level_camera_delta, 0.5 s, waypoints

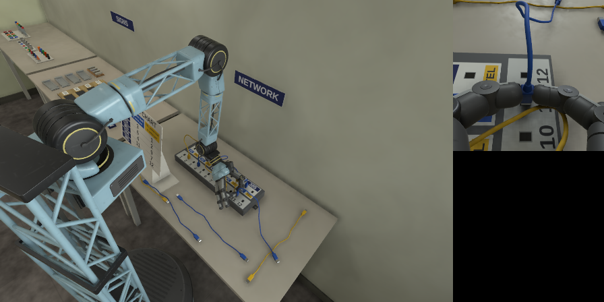R 113 978 737, 58 53 -61, -72 -2 -70, 8, tips 0 -18 157, 30 94 176, 0 13 159, -30 98 176. Base. Camera 1050, 4 69 73, 100 -6 0

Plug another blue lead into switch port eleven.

R500506500499500500492t500515492i500501500m500476485r500500500
